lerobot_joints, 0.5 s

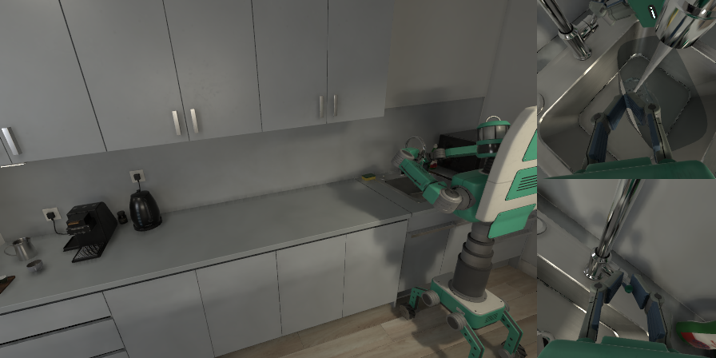R joints 108 35 65 85 50 36 51, 768 -231 124, 85 17 -50, 33 -90 27, 12. L joints 111 2 71 70 110 44 27, 625 -121 123, 35 -50 -80, -66 -73 17, 4. Torso joints 224. Base. Camera -873 1449 876, 90 -23 -37, -28 -96 -7
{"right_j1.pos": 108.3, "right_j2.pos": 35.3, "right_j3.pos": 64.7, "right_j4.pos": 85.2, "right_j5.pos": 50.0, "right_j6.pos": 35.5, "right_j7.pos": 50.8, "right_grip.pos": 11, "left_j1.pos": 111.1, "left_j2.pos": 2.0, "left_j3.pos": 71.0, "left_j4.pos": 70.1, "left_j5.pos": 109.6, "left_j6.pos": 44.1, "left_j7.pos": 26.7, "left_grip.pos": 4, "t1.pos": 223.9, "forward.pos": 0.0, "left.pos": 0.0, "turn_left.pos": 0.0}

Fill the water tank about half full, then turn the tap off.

{"right_j1.pos": 108.4, "right_j2.pos": 35.5, "right_j3.pos": 64.5, "right_j4.pos": 85.5, "right_j5.pos": 50.4, "right_j6.pos": 35.8, "right_j7.pos": 50.7, "right_grip.pos": 0, "left_j1.pos": 111.2, "left_j2.pos": 2.1, "left_j3.pos": 71.1, "left_j4.pos": 70.3, "left_j5.pos": 109.7, "left_j6.pos": 44.1, "left_j7.pos": 26.8, "left_grip.pos": 0, "t1.pos": 223.9, "forward.pos": 0.0, "left.pos": -0.1, "turn_left.pos": 0.0}
